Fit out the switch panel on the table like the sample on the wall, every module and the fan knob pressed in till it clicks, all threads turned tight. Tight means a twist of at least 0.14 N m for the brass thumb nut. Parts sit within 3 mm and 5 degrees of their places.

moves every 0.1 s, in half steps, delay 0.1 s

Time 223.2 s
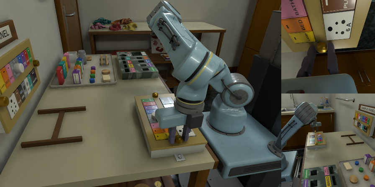C528 R533585347500600500588500548028e522522427

R493500509500402500500e491512511
R491500507500402500500e491512509
R491500505500404500500e491512507
R490500503500404500500e491512505
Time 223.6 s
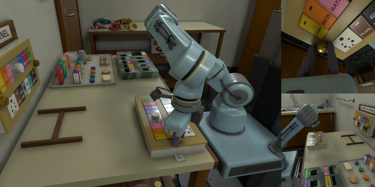C528 R531585348500600500534500594028e520525429

R490500501500404500500e492512503
R490500501498408500500e492510503
R494500499498438500500e496506502
R498500498500474500489
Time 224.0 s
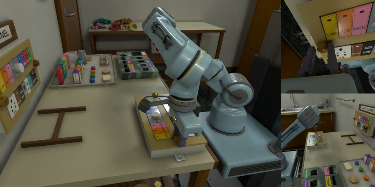C528 R529585348500600499476501597028e519527430

R500500496
R500500496
hold
R500500498500504500500
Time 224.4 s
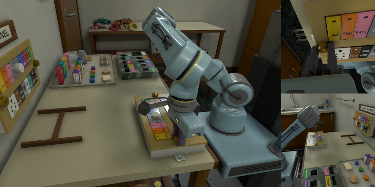C528 R529585348500600500470500596021e519527429

R502500498500522500495
R504500498500548500500
R506500497500574500500
R508500497500590500500
